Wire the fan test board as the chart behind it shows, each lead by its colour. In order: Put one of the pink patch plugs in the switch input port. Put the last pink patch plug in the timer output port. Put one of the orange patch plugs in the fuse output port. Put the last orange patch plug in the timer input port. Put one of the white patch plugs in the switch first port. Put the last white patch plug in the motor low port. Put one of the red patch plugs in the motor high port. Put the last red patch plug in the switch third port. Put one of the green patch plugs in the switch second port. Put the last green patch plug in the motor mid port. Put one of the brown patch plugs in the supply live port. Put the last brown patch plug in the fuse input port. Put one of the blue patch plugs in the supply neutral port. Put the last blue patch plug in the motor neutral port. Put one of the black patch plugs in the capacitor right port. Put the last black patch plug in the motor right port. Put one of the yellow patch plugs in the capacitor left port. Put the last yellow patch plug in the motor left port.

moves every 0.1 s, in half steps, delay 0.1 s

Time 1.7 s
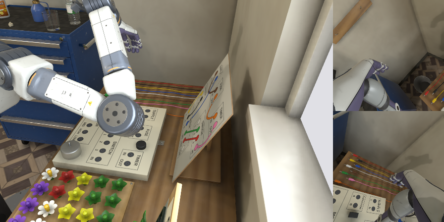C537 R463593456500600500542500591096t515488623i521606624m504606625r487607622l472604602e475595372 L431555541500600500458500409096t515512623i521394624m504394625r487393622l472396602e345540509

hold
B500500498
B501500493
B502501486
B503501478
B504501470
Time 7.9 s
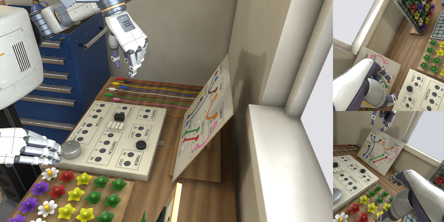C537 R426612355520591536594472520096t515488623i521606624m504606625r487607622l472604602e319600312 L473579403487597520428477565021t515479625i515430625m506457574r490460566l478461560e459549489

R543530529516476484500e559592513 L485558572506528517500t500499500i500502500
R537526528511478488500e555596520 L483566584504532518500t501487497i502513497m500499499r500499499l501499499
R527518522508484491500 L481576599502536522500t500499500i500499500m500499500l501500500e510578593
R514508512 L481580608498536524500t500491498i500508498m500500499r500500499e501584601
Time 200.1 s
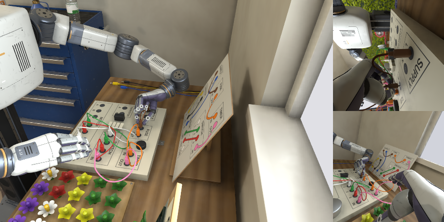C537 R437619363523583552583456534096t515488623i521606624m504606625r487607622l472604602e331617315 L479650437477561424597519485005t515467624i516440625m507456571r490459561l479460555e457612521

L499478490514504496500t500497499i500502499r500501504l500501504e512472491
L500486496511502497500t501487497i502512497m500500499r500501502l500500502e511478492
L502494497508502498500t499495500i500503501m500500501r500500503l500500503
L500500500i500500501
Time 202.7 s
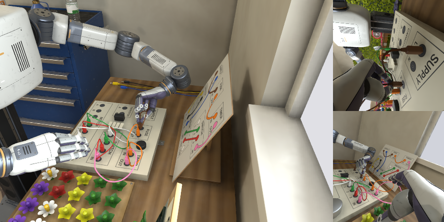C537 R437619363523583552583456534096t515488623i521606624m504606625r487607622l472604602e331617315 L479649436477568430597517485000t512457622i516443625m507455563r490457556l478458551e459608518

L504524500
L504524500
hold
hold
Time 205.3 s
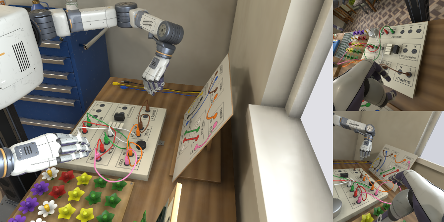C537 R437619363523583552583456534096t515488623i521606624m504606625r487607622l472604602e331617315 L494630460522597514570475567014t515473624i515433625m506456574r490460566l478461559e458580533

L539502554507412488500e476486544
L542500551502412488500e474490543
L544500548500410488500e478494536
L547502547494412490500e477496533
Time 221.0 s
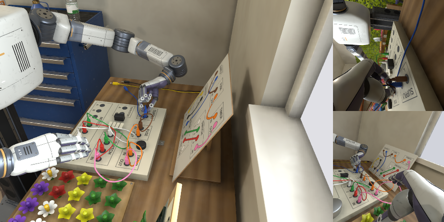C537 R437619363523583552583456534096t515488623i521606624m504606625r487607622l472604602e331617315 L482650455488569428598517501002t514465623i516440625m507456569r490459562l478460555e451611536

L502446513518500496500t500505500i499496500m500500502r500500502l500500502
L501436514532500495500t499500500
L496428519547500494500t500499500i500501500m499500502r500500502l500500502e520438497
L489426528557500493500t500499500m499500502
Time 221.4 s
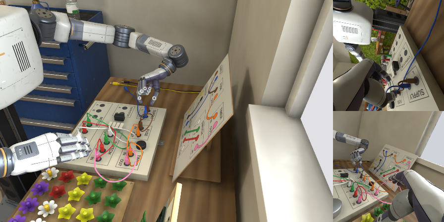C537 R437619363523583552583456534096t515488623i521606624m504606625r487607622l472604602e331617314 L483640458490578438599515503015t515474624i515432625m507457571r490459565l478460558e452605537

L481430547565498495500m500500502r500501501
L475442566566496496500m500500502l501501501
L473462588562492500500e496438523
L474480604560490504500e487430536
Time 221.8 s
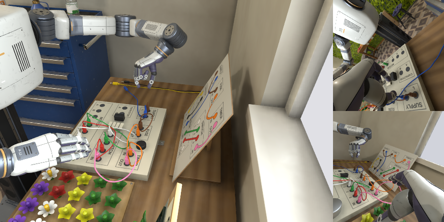C537 R437619363523583552583456534096t515488623i521606624m504606625r487607622l472604602e331617315 L479627468495597476599508509014t515474624i515433625m506457574r490460566l478460559e455593537

L468506606557488504500e478438543
Re496492500 L459530594554488505500e478454536
L446558580553484507500e478480531
L436574565551484508500e484512525
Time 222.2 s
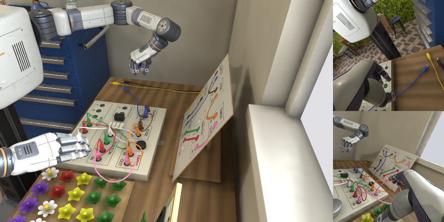C537 R437619363523583552583456534096t515488623i521606624m504606625r487607622l472604602e331616314 L473627490493599516598504519014t515474624i515433625m506457574r490460566l479461560e451580545

L438580550544486507500e488522516
L444582542536488506500
L462572531525492505500
L477560524516496504500
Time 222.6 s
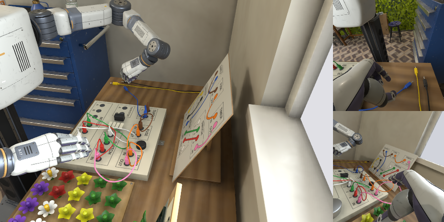C537 R437619363523583552583456534096t515488623i521606624m504606625r487607622l472604602e331616314 L460643503486588545595500530014t515474624i515433625m506457574r490460566l479461560e448583549

L489544515508498502500
L496528507504500500500
L499512502
L500504500
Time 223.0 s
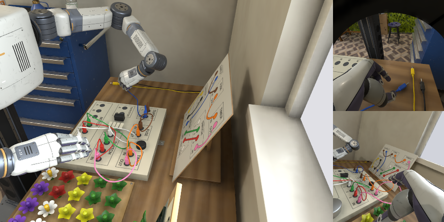C537 R437619363523583552583456534096t515488623i521606624m504606625r487607622l472604602e331616314 L457652507483584552595500532014t515474624i515433625m506457574r490460566l479461560e448587549

L500500500
hold
hold
L500504504501496503500
L497510510505490503500
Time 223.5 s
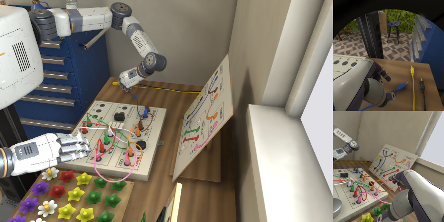C537 R437619363523583552583456534096t515488623i521606624m504606625r487607622l472604602e331616314 L457653507483584552595499532014t515474624i515433625m506457574r490460566l479461560e448587549

L494518519510480506500
L494524527514472508500
L495528529516472509500
L493530526514476508500
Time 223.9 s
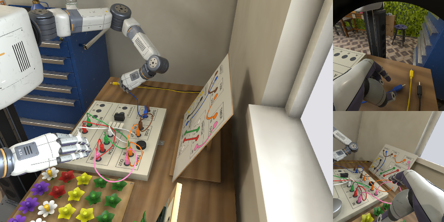C537 R437619363523583552583456534096t515488623i521606624m504606625r487607622l472604602e331616314 L455656511471579555589501546014t515474624i515433625m506457574r490460566l479461560e447589550

L495526518509484505500
L497522510503490502500
L498514503
L497510501t500495500i500504500
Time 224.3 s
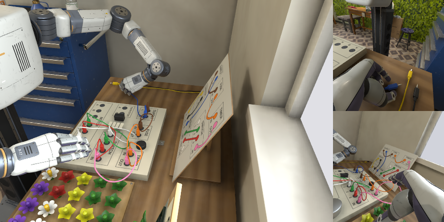C537 R437619363523583552583456534096t515488623i521606624m504606625r487607622l472604602e331616314 L454661514463575555584501555014t515474624i515433625m506457574r490460566l479461560e446591551

L500506500
L500504500t500495500i500504500
L500504500t500496500i500505500
L500504500t499496500
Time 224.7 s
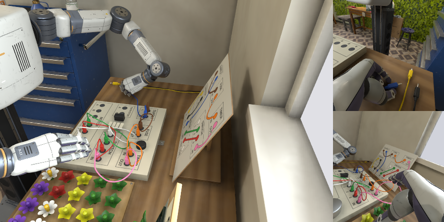C537 R437619363523583552583456534096t515488623i521606624m504606625r487607622l472604602e331616314 L454662514463575555584501555007t516469624i515437625m506457574r490460566l479461560e446592551

Lt499495500i501505500
Lt499495500i501505500
Lt499494500i501505500
Lt498495499i500504499
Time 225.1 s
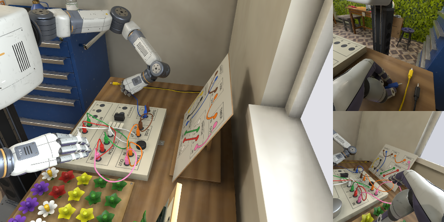C537 R437619363523583552583456534096t515488623i521606624m504606625r487607622l472604602e331616314 L454662514463575555584500555002t517466625i516441626m506457574r490460566l479461560e446592551

Lt499486495i502513495m500500498r500500498l500500498
L499500502t501476491i504522491m500500497r500500497
L500494500498500499500t502467485i506531485m500500497l501500497e498492503
L502480497495500497500t502467484i506531484m500500497r500500497e496486507
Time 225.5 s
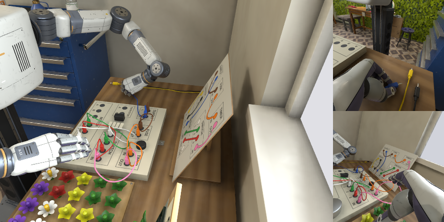C537 R437619363523583552583456534096t515488623i521606624m504606625r487607622l472604602e331616314 L454662515463575555584500555000t517464625i516443626m506457572r490460564l479461558e446592551

L505462491488500493500t501474489i505524489m500500497r500500497l501499497e488480516
L504442481479502488500t500483494i503516494m500500497r500500497e481470526
L500422470467508481500m500500497r500500497l500500498
L492408457456514476500t500483494i503516494m500500497r500499497l500500498
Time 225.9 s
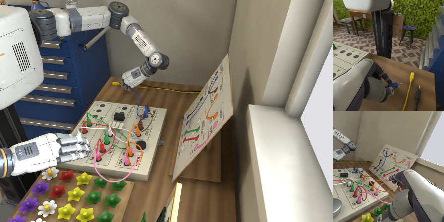C537 R437619363523583552583456534096t515488623i521606624m504606625r487607622l472604602e331616314 L455654511469583547584501554000t516464625i516443626m506456569r490460561l479460555e444588554

L483400445447522472500t501480493i503519492m500500497l500500498
L470408435440530471500t501477491i503522490m500500497r500499498l500499498
L459422422433534472500t502474489i504525488m500500497r500499498
L452446414433536476500t503471488i503527487m500499498l500499499
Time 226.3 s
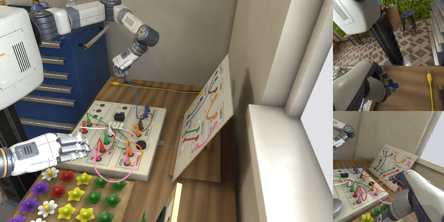C537 R437619363523583552583456534096t515488623i521606624m504606625r487607622l472604602e331617314 L452635498493599514593501537000t515464625i519443626m506456565r490459558l479460552e436582562

L451464404430538481500t506469486i503530485r500499499l500499499
L451478399429538488500t507467485i505531484m500499499r500499499e495500502
L450482396429536492500r500499499e505500496
L452486397429536497500r499499499
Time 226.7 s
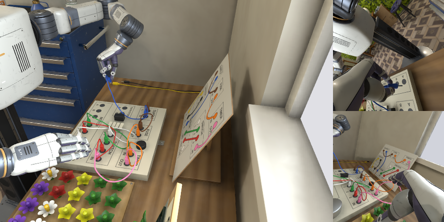C537 R437619363523583552583456534096t515488623i521606624m504606625r487607622l472604602e331616314 L442627477503594466599501511000t514463625i517443626m506455563r490458556l478459551e432582565

L457490405434534500500
L464502420443528503500
L474524440457522503500
L484550463471514502500t508467484
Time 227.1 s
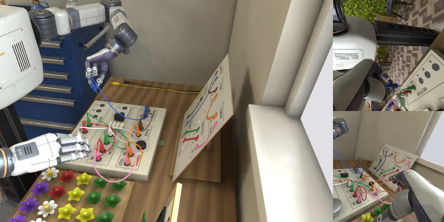C537 R437619363523583552583456534096t515488623i521606624m504606625r487607622l472604602e331616314 L433625458492572431599500488000t514463625i517443626m506455563r489457556l478459551e436584562

L492574482486508501500t507474489i504524489
L497582494t506482494i502516494r500499499l500499499e509526489
L500574500t504483494i502515494e506516494
L499554502t501480493i503518493
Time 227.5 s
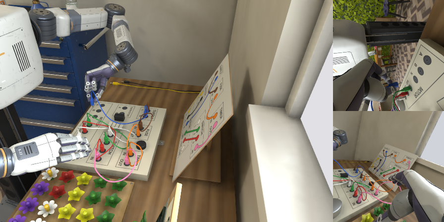C537 R437619363523583552583456534096t515488623i521606624m504606625r487607622l472604602e331616314 L431639454487565425599500483000t519464625i516443626m506455563r490457555l478458550e439590559

L500534500t500482494i503517494
L500518500t500484494i503516494
hold
Ll501501501
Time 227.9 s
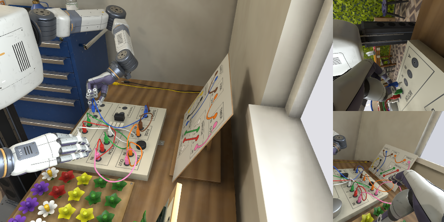C537 R437619363523583552583456534096t515488623i521606624m504606625r487607622l472604602e331616314 L431646454487565425599500483000t519463625i516442626m506455563r490457555l478458550e440592558

hold
hold
L500504500498500495500
L498510499497500489500
L498512499497500489500t499484495
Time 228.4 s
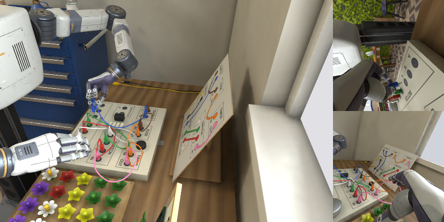C537 R437619363523583552583456534096t515488623i521606624m504606625r487607622l472604602e331616314 L431646454488565425599498483000t519464625i516442626m506455563r490457555l478458551e439592558

L500510500
L500510500
L500510500
L500508500
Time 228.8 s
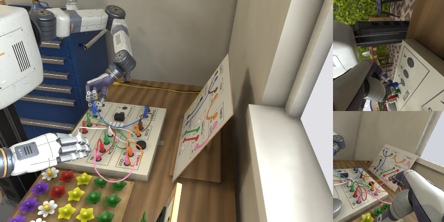C537 R437619363523583552583456534096t515488623i521606624m504606625r487607622l472604602e331616314 L431648454491564424598493483000t518464625i516443626m506455563r490457555l478458551e439593559

hold
hold
hold
L501504498501500503500
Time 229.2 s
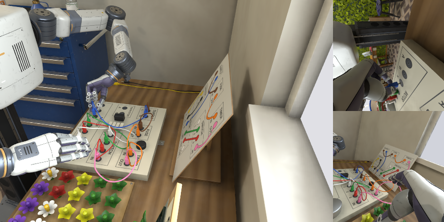C537 R437619363523583552583456534096t515488623i521606624m504606625r487607622l472604602e331616314 L431649454491564424598494483000t518464625i516442626m506455563r490457555l478458551e439593559

L501508498
L503510499502500508500t500482493i503518493
L503512499503500515500t501479492i504521491
L504512497502500517500t501476490i504524489
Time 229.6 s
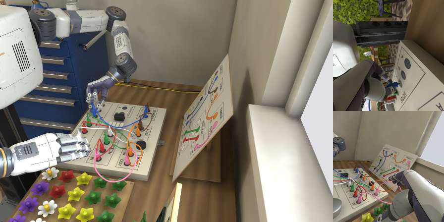C537 R437619363523583552583456534096t515488623i521606624m504606625r487607622l472604602e331616314 L431650454489565425599498483000t517464625i516442626m506455563r490457555l478458551e439594558

L504510497503500515500t502473489i505527488
L503510499503500511500t504471487i506529486
Lt505468485i506532483
Li507532483
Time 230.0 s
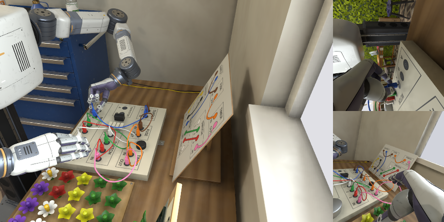C537 R437619363523583552583456534096t515488623i521606624m504606625r487607622l472604602e331616314 L431651454482564425598507483000t514463625i516442626m506455563r490457555l478458551e441596556

hold
Lt506469485
L501504498t503484494i503517493
L500500500t500500501i500501500
L501496498501500503500t500502500i500498500
L500490496505500507500t500504500i500496500
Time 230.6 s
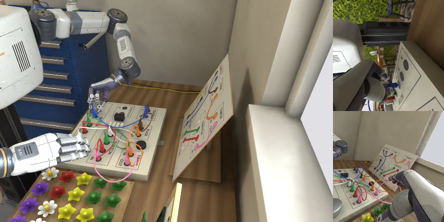C537 R437619363523583552583456534096t515488623i521606624m504606625r487607622l472604602e331616314 L431651454482564426598508483002t514464625i516441626m506455563r490457555l478458551e441596556

L499482493509500509500t500506499i499495499m500500502r500501502l500501502
L499478493509502509500i499496499m500503504r500502506l501503503
L498482495509502509500t501498500i500503500m500501506r500501504l501502505
L500488496508500507500t501495500i501505500m500500504r501503504l501501503
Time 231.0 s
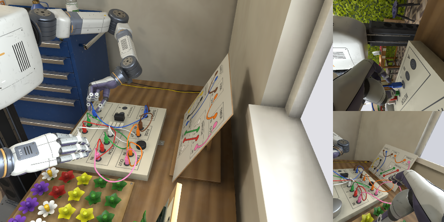C537 R437619363523583552583456534096t515488623i521606624m504606625r487607622l472604602e331616314 L431648453478567429597515483008t514470624i515436625m506457566r490458559l478461553e443596554

Lm500498505r500502504l500500502
L501502498502500501500m500499504l500500502
L500504500t500495500i500505500m500500505r500499504l500500504
L502504501r500499503
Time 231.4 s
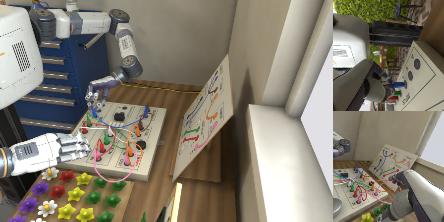C537 R437619363523583552583456534096t515488623i521606624m504606625r487607622l472604602e331616314 L431647452476568431597517484001t515464625i516441626m506456571r490461564l478461557e444595553

L502504501t500495500i500506500e502492501
L502504501t501495498i501506498
L502504501t502488496i502514495m500500498r500500498l501500498
L502508501t503481493i504521492m500500497r500500497
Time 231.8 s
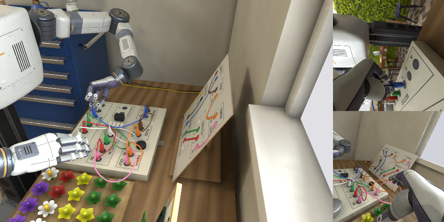C537 R437619363523583552583456534096t515488623i521606624m504606625r487607622l472604602e331616314 L431648452476568431597517484000t514462625i516444626m506456574r490460566l478461560e444595552

L502510501t503477491i504524490m500500497r500500497l501499497
L503512502m500500497r500500497
L506514501m500500497r500500497l501500498
L506516501m500500497r500500497l500500498
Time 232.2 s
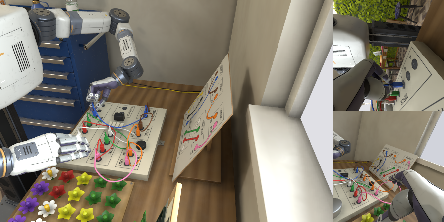C537 R437619363523583552583456534096t515488623i521606624m504606625r487607622l472604602e331616314 L431648453476568431597518484000t513459624i517444627m506456570r490460562l479460556e444595552

L506514501500500500500t504480492m500500497r500500497l500500498
L506512501
L507512499m500500497r500499497l500499498
hold
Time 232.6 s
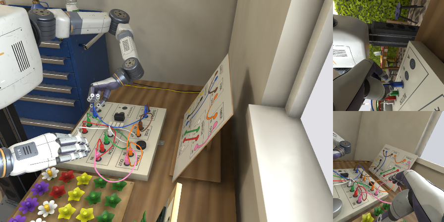C537 R437619363523583552583456534096t515488623i521606624m504606625r487607622l472604602e331616314 L432649453475568431597518483000t513458624i517444627m506456566r490460559l479460554e444595552

L505514498m500500497l500499498
L503514499m500499498r500499498
L502514501
hold
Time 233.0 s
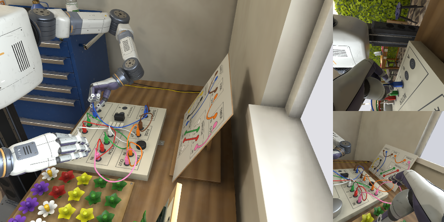C537 R437619363523583552583456534096t515488623i521606624m504606625r487607622l472604602e331616314 L432649453475568431597518483000t513458624i517443627m506455563r490458557l478459552e445596552

Lr499498499l500499499
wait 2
L503512499t504483493i503522491r500500501l500500501
L503510499t503495497i501510495m500501505r500502504l501502503
L503504499t503508500i500497498m500501506r500502507l501501505
L502498501t503507501i500498499m500501506r500502508l500502504
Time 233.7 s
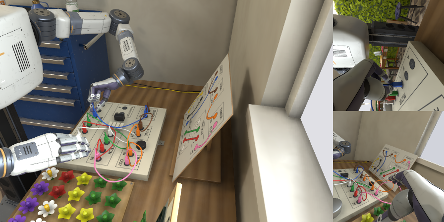C537 R437619363523583552583456534096t515488623i521606624m504606625r487607622l472604602e331616314 L432649453475568431597518483000t513459623i516443626m507456566r490458558l478459553e444596552

L503484504503500499500t503516501i499490499
L502468508508500498500t501512501i499490500m500500502r500501503l500500502
L503452511516500495500t500507500i499493500m500500502r500500502l501500502
L504444514525500491500i500498500m500500502
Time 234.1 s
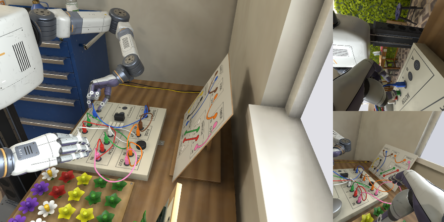C537 R437619363523583552583456534096t515488623i521606624m504606625r487607622l472604602e331616314 L432645454476571434597517484014t516474625i515433625m507456571r490460565l478460557e444594553

L506438517538496489500t499499500i500501500m500500502l500500502e510454494
L511440525547492490500m500500502e513448489
L518448542552482493500l500500501e502452501
Re501500498 L525462562551472499500m500500502e484464521
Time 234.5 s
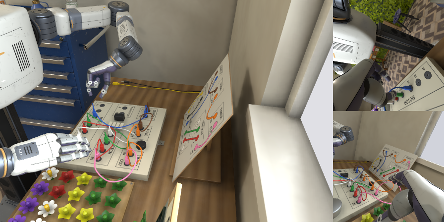C537 R437619363523583552583456534096t515488623i521606624m504606625r487607622l472604602e331616314 L434633459484588455599514492014t515473624i515433625m507456573r490460566l478460559e446585552

L535480589546458508500e458478543
L544492605542446515500l501501501
L548500614538440519500
L550502615535440520500
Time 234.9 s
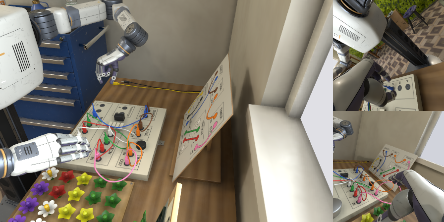C537 R437619363523583552583456534096t515488623i521606624m504606625r487607622l472604602e331616314 L442630478488598481594517528014t515473624i515433625m507456575r490460566l479461560e438580560

L552502616537440521500
L552504616536440522500
L551516613536440522500
L550530611536440525500
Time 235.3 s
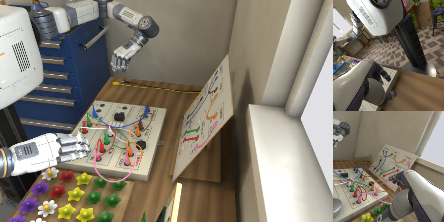C537 R437619363523583552583456534096t515488623i521606624m504606625r487607622l472604602e331616314 L452631503477597498570518569014t515473624i515433625m507456575r490460566l479461560e425582570

L546548602536442525500
L543562595534444526500
L530572577528454523500
L520574559523464520500
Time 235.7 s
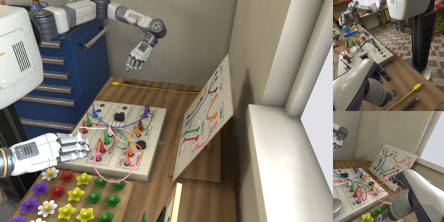C537 R437619363523583552583456534096t515488623i521606624m504606625r487607622l472604602e331616314 L461640524458591508534507594014t515473625i515433625m507456575r490460566l479461560e420583573

L506568535517478514500
L498556520510490510500
L493540508e514500496
L495524502501500503500
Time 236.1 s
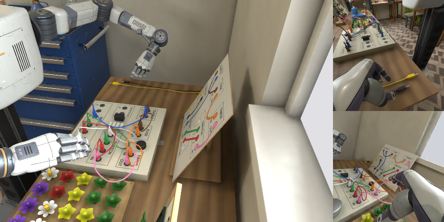C537 R437619363523583552583456534096t515488623i521606624m504606625r487607622l472604602e331616314 L461653531448585510520500598014t515473624i515433625m507456575r490460566l479461560e423585571

L498510499
L497504501
hold
L500500500
